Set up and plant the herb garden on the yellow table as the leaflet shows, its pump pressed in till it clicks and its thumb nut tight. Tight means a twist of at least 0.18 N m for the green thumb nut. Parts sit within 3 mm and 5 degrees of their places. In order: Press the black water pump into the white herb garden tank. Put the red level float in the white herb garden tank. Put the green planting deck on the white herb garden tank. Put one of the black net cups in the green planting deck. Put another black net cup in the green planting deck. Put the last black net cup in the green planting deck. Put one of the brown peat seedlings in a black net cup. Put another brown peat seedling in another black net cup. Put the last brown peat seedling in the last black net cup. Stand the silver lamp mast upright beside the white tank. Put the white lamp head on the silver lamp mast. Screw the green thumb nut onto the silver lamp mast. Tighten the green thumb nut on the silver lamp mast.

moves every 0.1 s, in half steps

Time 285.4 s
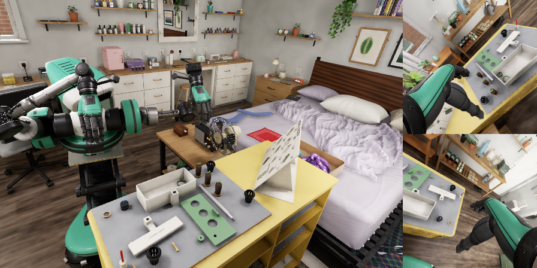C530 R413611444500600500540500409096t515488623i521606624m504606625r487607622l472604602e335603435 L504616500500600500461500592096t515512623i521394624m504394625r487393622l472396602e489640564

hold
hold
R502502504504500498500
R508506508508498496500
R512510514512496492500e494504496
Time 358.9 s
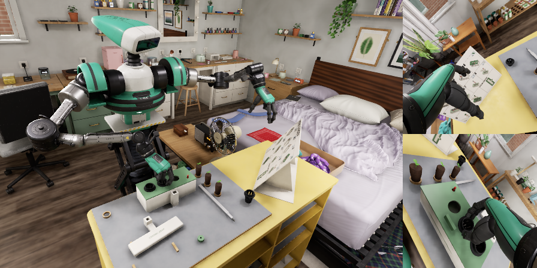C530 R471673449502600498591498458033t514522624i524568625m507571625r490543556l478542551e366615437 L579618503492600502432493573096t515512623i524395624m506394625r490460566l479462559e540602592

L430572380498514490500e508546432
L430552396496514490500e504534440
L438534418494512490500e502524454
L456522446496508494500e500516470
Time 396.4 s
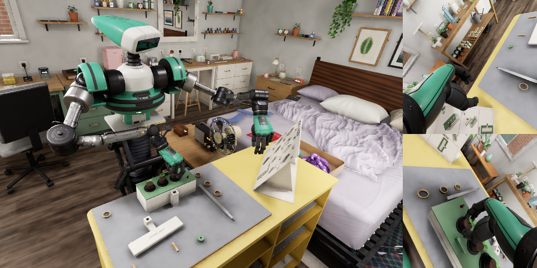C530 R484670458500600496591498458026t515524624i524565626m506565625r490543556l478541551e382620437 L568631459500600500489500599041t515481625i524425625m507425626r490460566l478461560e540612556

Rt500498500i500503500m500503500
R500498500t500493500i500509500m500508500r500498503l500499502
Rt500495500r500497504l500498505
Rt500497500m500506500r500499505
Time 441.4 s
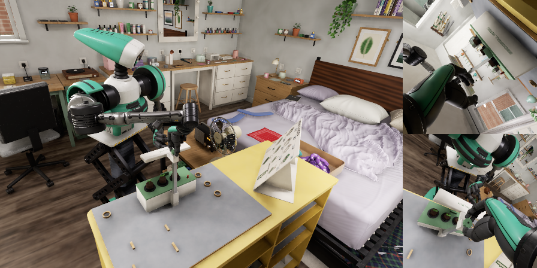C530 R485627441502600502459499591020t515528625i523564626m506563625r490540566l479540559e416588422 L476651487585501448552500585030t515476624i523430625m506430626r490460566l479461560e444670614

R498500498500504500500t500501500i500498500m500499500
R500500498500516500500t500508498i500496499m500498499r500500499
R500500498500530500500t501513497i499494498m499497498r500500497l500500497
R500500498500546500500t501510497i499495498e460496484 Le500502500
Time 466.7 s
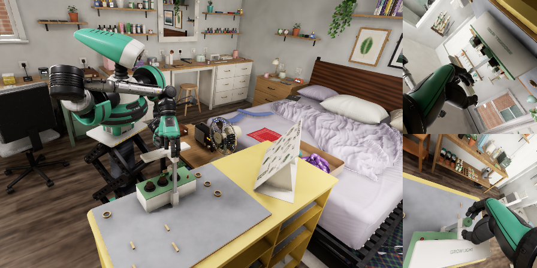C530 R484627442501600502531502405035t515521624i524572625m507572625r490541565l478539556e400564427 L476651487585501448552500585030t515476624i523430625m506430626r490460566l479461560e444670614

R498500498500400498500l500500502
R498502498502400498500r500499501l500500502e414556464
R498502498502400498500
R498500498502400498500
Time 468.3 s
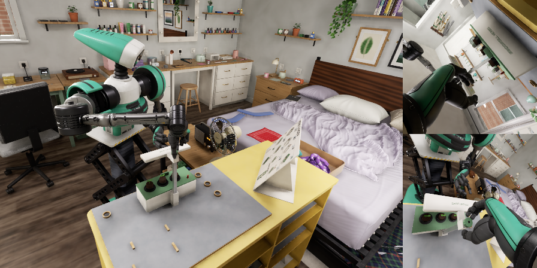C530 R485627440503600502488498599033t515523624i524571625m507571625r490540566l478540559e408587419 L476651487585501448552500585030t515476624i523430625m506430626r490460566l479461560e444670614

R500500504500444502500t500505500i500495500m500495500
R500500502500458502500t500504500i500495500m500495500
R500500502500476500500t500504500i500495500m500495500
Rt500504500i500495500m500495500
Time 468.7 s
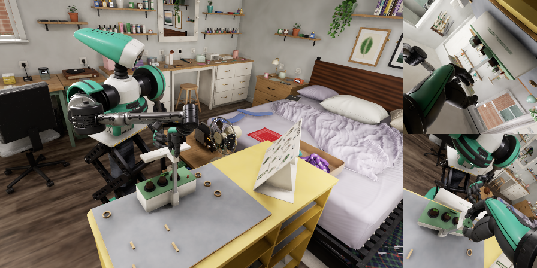C530 R485627441502600503458499591021t515528624i524564626m507564625r490540566l478540559e416588422 L476651487585501448552500585030t515476624i523430625m506430626r490460566l479461560e444670614

R498498500498502502500t500499500i500494500m500498500
R498500500498504502500t500504499i499498499
R500500500500514500500t501510497i499496498m499497498r500500498l501500499e490494496 Le500502500
R500500498500528500500t501515496i499496498m499495498r500500497l501500497
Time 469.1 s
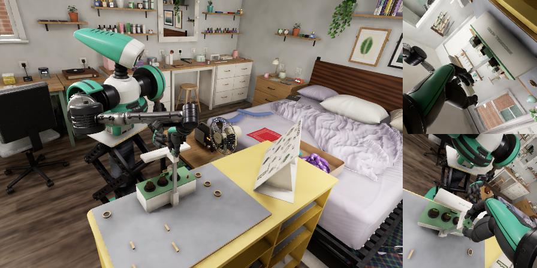C530 R485627441502600502462499592019t515528624i524563625m507563625r490540566l479540559e416588422 L476651487585501448552500585030t515476624i523430625m506430626r490460566l479461560e444670614

R500500496500546500500t501511497i499496499m500496498
R500498496500562500500t502510498m500495498r500500497
R498498496502578500500t502511498i499495499m500494498r500500497l500500498e428498476
R498500498502592500500t503512497i499494498l500500498
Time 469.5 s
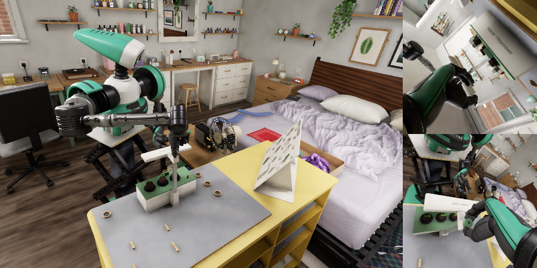C530 R485627440502600502505498600018t514529624i524563625m506563625r490540562l479540556e405588418 L476651487585501448552500585030t515476624i523430625m506430626r490460566l479461560e444670614

R496500498500600502500t503514496i499493498m500493497r500500497l500500498
R496498498500604502500r500500497l500501498e406494488
R496498500500604500500l500501498
R496500502500602500500r500501498l500501498
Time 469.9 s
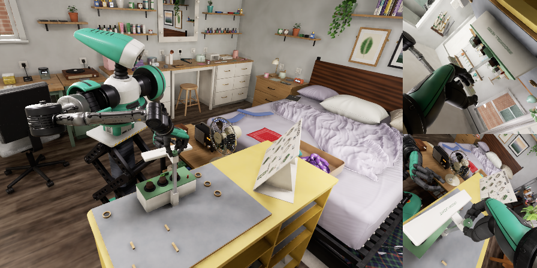C530 R484627439501600501573498569018t515530624i524563625m507563625r490540559l479540553e386587415 L476651487585500448552500585030t515476624i523430625m506430626r490460566l479461560e444670614

R496500502500600500500r500501498l500501498
R498498502500598500500e462486506
R500498502500598500500
R500500502498598502500m498489496r499501499
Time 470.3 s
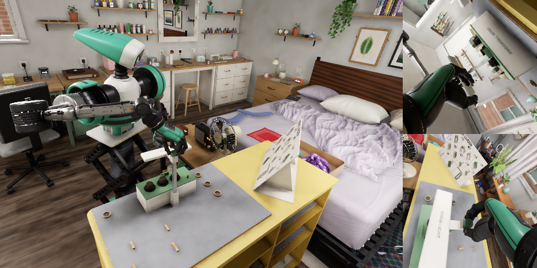C530 R484627440502600503600498502019t513530624i524561625m508566626r491540557l478541551e377585415 L476651487585501448552500585030t515476624i523430625m506430626r490460566l479461560e444670614

R500500502498600502500e530456512
R500498502498602502500
R500498502498602504500t504513496m500492497r500502499
R502498502498604504500e586438532
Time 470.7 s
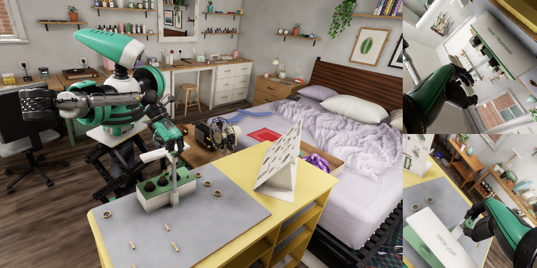C530 R484627440502600503581500441017t514530624i524562625m505563625r490541556l478541551e386575418 L476651487585501448552500585030t515476624i523430625m506430626r490460566l479461560e444670614

R502498502496604504500
R500498500496604504500e596452546
R498498500498594502500
R498498502500578502500
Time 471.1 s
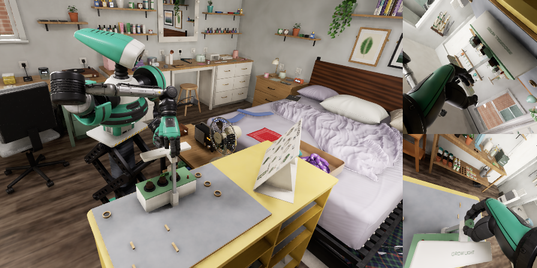C530 R485627441503600502510502401016t516532623i524560625m507566626r490543556l478541551e405566427 L477651487585501448552500585030t515476624i523430625m506430626r490460566l479461560e444670614

R498500502500568504500e556490530
R500500502500564504500t501511497i499498499
R498502504500562502500
R500502504502562500500t500511497m499487495
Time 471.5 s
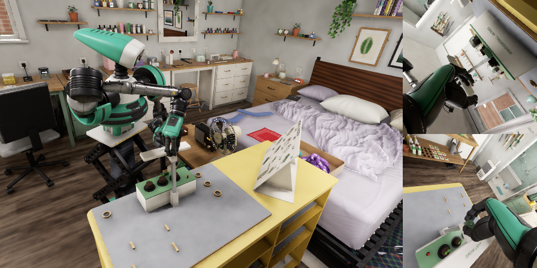C530 R485627441502600501467502406015t517532623i523558624m507566626r490543556l478541551e416565433 L476651487585501448552500585030t515476624i523430625m506430626r490460566l479461560e444670614

R500502502502562502500e536496528
R500502502502564502500t499509497m499486494e534488534
R500500504502556500500
R500500504502544500500
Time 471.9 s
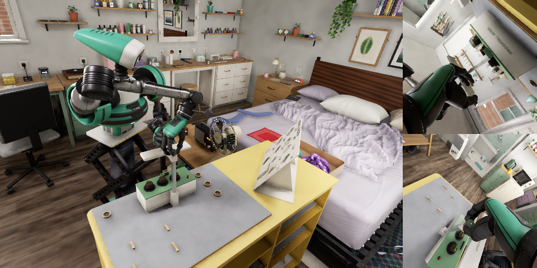C530 R485627441502600502425503434014t516533623i523559624m506565626r490543556l478541551e423564438 L476651487585501448552500585030t515476624i523430625m506430626r490460566l479461560e444670614

R500500502500528500500
R498502502500512500500
Ri500500501
R500500504502500500500
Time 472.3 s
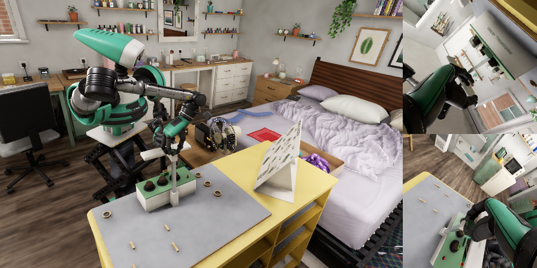C530 R485627441502600501417502444014t515532623i523558624m506565626r490543556l478541551e424565439 L476652487585501448552500585030t515476624i523430625m506430626r490460566l479461560e444670614

hold
hold
hold
R498502502502498500500t500505499m500493498
R498502504502496500500t499500500m500499500
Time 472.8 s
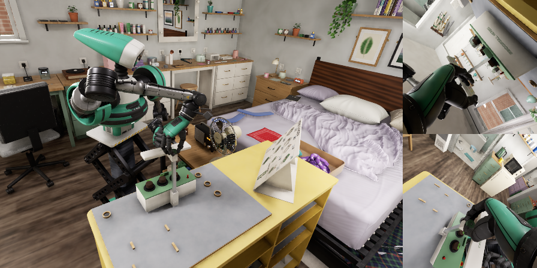C530 R485627441502600502417502444014t515532623i523558625m506565626r490543556l478541551e424565439 L476651487585501448552500585030t515476624i523430625m506430626r490460566l479461560e444670614

R500500504t500499500i500501500m500501500
R500500504500494500500t500498500i500502500m500502500
R498502504500482500500t500498500i500503500m500502500
R498502504502466500500t500497500i500504500m500502499
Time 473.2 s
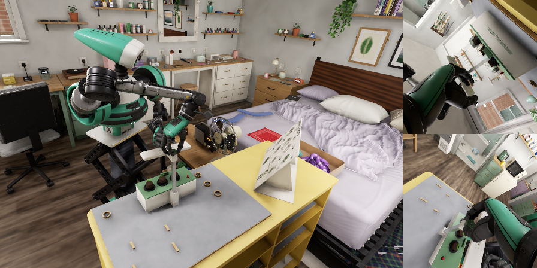C530 R485627441502600501421502439019t515530624i523560625m506568626r490543556l478541551e424565438 L476652487585501448552500585030t515476624i523430625m506430626r490460566l479461560e444670614

R496500506502446498500t500492500i500513500m500506499r500499504l500500502e472486490
R494500506502428498500i500514500l500499503
R494500504502410500500t500495501i500514500m500503500r500498507l501498506
R496498502500400498500i500505500e432492466
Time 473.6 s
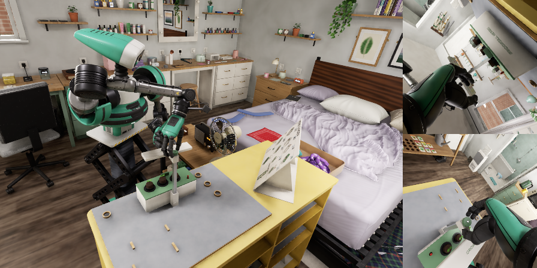C530 R484627442501600502461503408036t515522624i524574625m506573625r490541560l478540554e416563434 L476651488585501448552500585030t515476624i523430625m506430626r490460566l479461560e444670614

R496500500500396498500t500499501i500499501r500500504l500500503
R496500500500394498500i500496501r500500502l500500502e412512456
R498500500502394498500r500500502l500500502
R498498500502396498500i500498500
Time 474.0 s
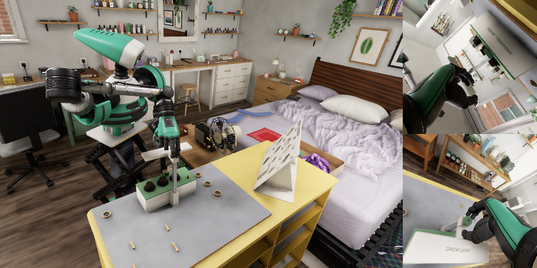C530 R483627442501600502538502407036t514521625i524573626m506573625r490541564l478540558e398565425 L476651487585501448552500585030t515476624i523430625m506430626r490460566l479461560e444670614

R498500498500410496500r500500502e418546464
R500500498500428496500r500499501
R502498498500446498500
R502498498500460498500
